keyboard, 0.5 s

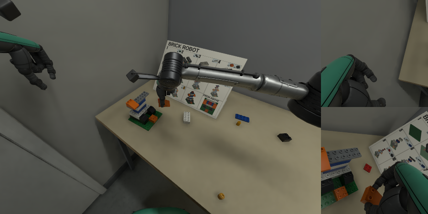R 7 341 379, 0 100 -1, -5 1 100, 14, tips 15 27 124, 15 67 125, 7 45 63, -10 42 56, -22 42 51. L -322 190 301, 0 100 -1, 12 -1 -99, 21, tips 15 -21 124, 15 -72 125, 7 -43 74, -10 -40 66, -22 -39 60. Base. Head -2 40. Camera 488, 0 70 71, 100 0 0

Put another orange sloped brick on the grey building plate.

R> a72 r22 w75 e25 x14
